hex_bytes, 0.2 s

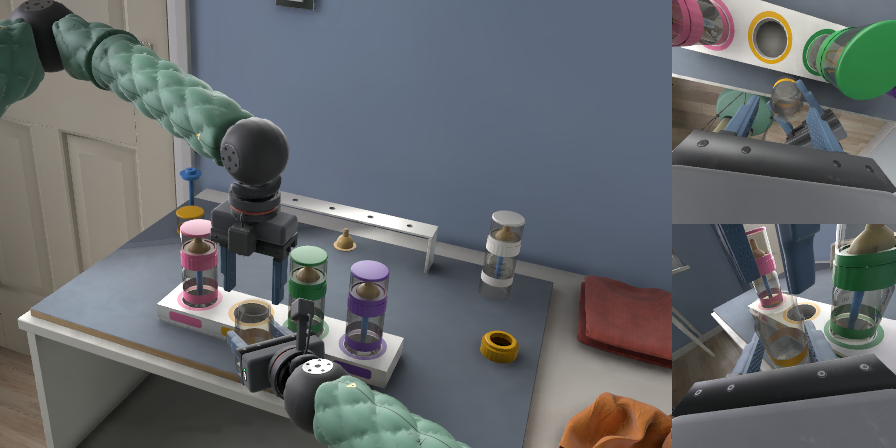R -82 601 807, -47 22 85, 88 1 48, 55. L -85 527 818, 0 100 0, 93 0 -36, 66. Base. Camera 675, 3 45 89, 100 -6 0

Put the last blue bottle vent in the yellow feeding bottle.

8047FA8058008008008C39616C06928008008009E2800800800
